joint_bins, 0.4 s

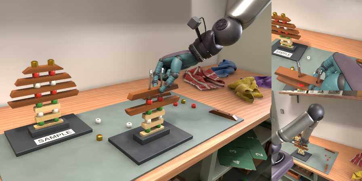R joints 53 53 47 129 -18 -17 2, 469 67 182, 1 53 -85, 100 -2 0, 6, tips 16 32 124, 16 60 125, 7 45 63, -10 43 56, -22 42 51. Torso joints 853. Base. Camera 29 537 394, 71 -62 -33, -64 -77 4

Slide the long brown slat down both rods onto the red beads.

130 133 129 127 135 127 117 0 128 128 128 128 128 128 128 128 128 128 128 128 128 128 128 127 128 128 128
